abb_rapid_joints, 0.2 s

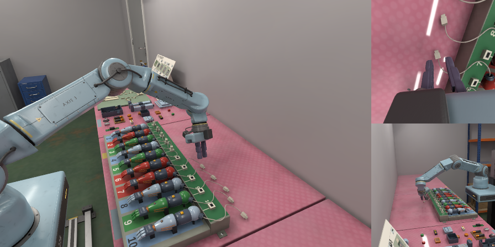R joints -34 68 -34 64 -15 77 50, 672 119 20, -8 -46 -88, -84 -45 31, 23. Torso joints 512. Base. Camera 352 -501 492, 34 84 -44, 92 -39 -3
MoveAbsJ [-33.5,68.2,-33.6,64.0,-14.9,76.8,49.5], vmax, fine, tool0;
g_MoveTo 22.8;
Set_torso [512.4];
Set_base [0.0,0.0,0.0];

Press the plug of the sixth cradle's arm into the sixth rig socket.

MoveAbsJ [-33.5,68.2,-33.6,64.2,-14.8,76.6,49.5], vmax, fine, tool0;
Set_base [0.0,0.1,0.0];
